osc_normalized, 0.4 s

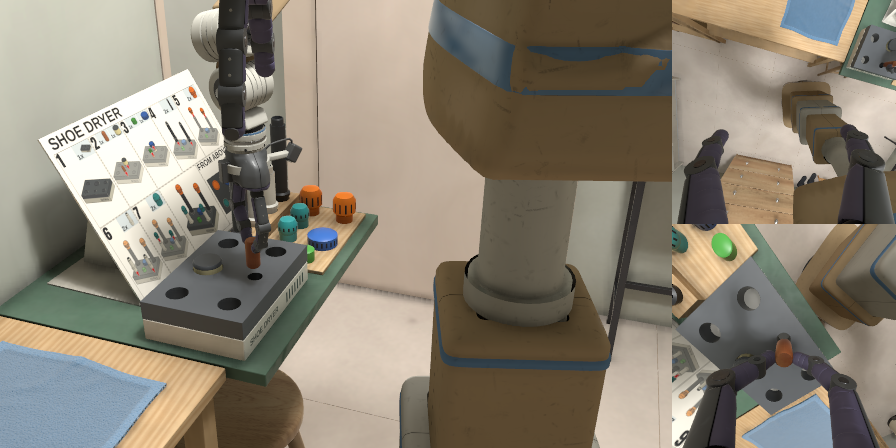R 356 -218 134, 0 0 -100, -55 84 0, 16, tips 0 -17 145, 0 16 146. L 266 223 502, 0 0 -100, 0 -100 0, 126, tips 0 75 146, 0 -74 147. Base. Camera 169 769 666, 5 -89 -45, -100 -6 -1

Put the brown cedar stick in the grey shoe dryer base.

[0.001, 0.001, -0.052, 0.000, 0.000, 0.000, 0.98, 0.000, 0.000, 0.000, 0.000, 0.000, 0.000, 0.000, 0.000, 0.000, 0.000, 0.000, 0.000, -1.00, 0.000, 0.000, 0.000, 0.000, 0.000, 0.000, 0.000, 0.000, 0.000]
